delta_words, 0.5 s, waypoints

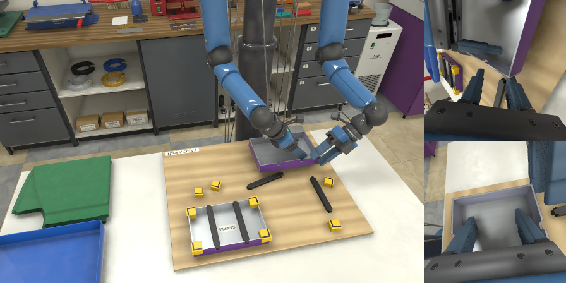R 301 783 810, 67 73 13, 19 0 -98, 70. L 349 760 734, -69 71 -16, 70 70 11, 41. Base. Camera 840, -1 68 74, 100 2 0

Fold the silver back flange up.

R left 1 down 7 away 1 tipleft 1 open 1 L right 5 up 3 near 7 tipaway 2 tipleft 1 close 1 B499500501
